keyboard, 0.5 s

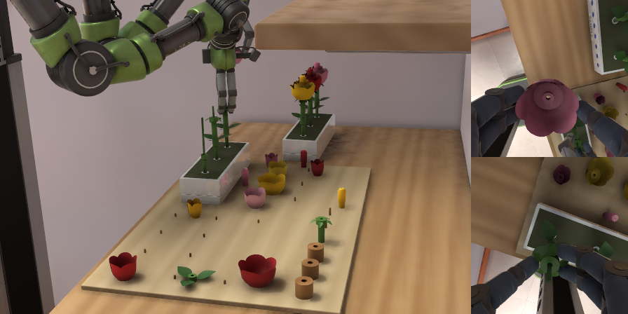R -39 382 1506, -1 100 1, 19 1 -98, 19, tips 0 -20 145, 12 16 146, -12 16 147. L -18 284 1663, 0 100 0, 82 0 -58, 51, tips 0 34 146, 12 -34 146, -12 -34 147. Base. Camera 546, -1 32 95, 100 4 0

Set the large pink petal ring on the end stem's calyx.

R> d2 s1 e16 x15 L> x15
